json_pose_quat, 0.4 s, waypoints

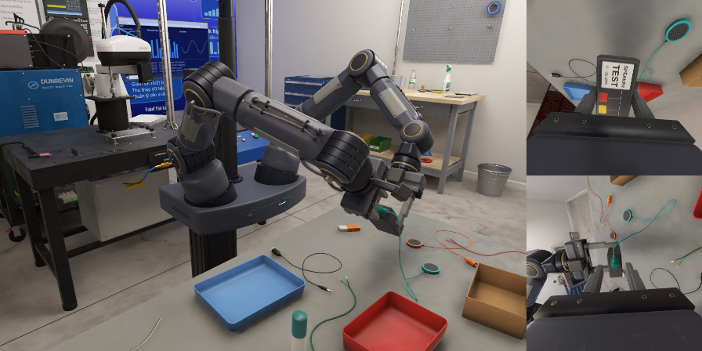R 591 -58 192, -10 76 -64, 8 -64 -77, 40. L 566 28 125, 8 -63 -77, 99 13 0, 60. Base. Camera 957 -702 503, -71 62 -33, 66 75 0
{"right": {"position": [0.591, -0.058, 0.192], "rotation": [0.422, -0.904, -0.057, 0.030], "gripper": 0.040}, "left": {"position": [0.566, 0.028, 0.125], "rotation": [0.254, 0.620, 0.708, -0.224], "gripper": 0.060}, "base": [0.000, 0.000, 0.000]}

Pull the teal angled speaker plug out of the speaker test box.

{"right": {"position": [0.589, -0.039, 0.176], "rotation": [0.420, -0.905, -0.059, 0.025], "gripper": 0.032}, "left": {"gripper": 0.050}}
